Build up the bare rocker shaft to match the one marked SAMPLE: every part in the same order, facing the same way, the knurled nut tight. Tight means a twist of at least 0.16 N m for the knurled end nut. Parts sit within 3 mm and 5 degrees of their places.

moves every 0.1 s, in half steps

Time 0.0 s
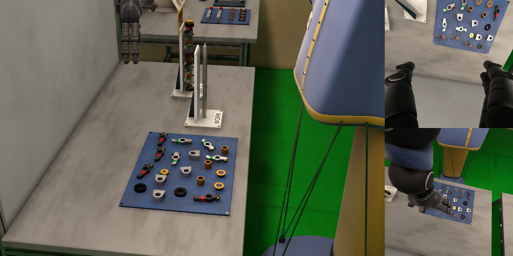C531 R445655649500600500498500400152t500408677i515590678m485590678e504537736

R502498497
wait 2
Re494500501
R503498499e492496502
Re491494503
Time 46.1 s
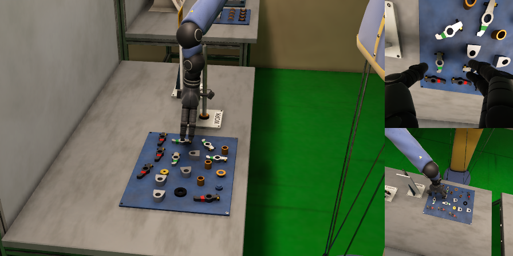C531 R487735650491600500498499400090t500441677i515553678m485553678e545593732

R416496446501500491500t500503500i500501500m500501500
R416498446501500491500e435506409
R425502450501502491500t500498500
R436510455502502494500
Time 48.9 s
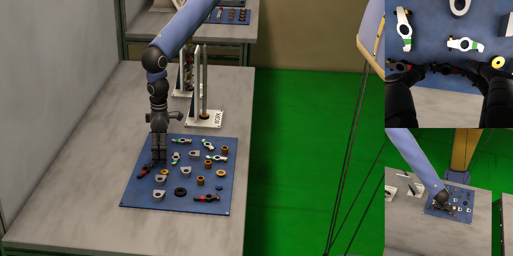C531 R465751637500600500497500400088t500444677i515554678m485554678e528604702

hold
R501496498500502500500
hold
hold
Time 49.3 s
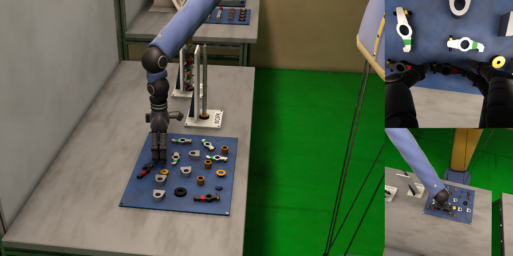C531 R465751637500600500496500400088t500444677i515554678m485554678e529604702

Rt500512500m500489500
Rt500513501m500491501
Rt500510502m500495502
Rt500507503m500495503
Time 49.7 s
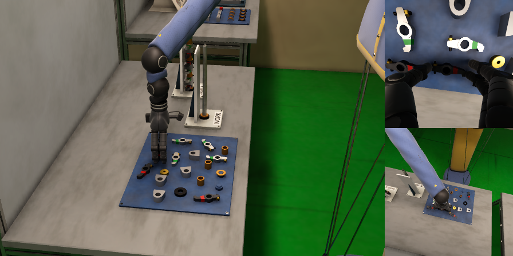C531 R465751637500600500496500400081t500450678i515554678m485553679e529604702

Rt500507503m500495503
Rt500509502m500494502
Rt500511501m500492501
Rm500491500
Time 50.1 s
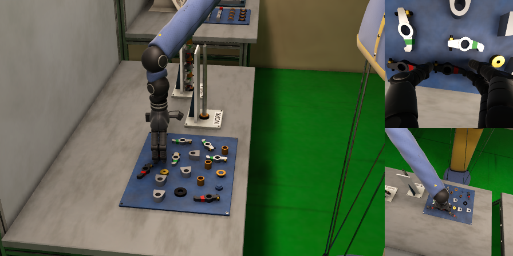C531 R465751637500600500496500400080t500452681i515554678m485554682e529604702

Rm500490500
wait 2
R502492497
R502482497
R503466499
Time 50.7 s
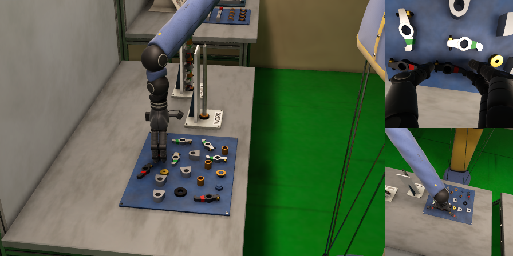C531 R465749637500600500496500400076t500455681i515554678m485553682e528603703

R506450502
R511430509t500503500
R516416523e510450543
R517426525e509454537
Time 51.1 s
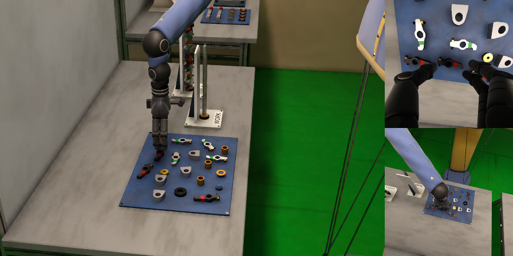C531 R466738639500600500496500400065t500462681i515554678m485545682e530595710

R512462515
hold
hold
hold
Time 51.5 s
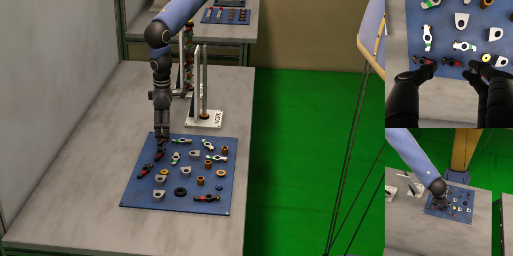C531 R468731641500600500496500400065t500462681i515554678m485545682e531591713

hold
R500506493t500497495i500485500m500495496
R497518486500502500500t500488495i500494500m500503496
R493530481500504500500t500482496i500503500m500512497
